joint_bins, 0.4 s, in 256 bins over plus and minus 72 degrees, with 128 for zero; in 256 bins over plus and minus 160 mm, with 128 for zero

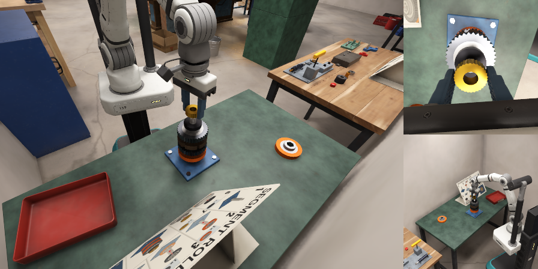R joints -18 19 97 0 64 -99, 552 160 224, 0 0 -100, -89 -45 0, 45. Torso joints 441. Camera 955 -1 569, -63 30 -71, 38 92 5

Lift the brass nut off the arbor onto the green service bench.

128 127 129 128 128 129 82 128
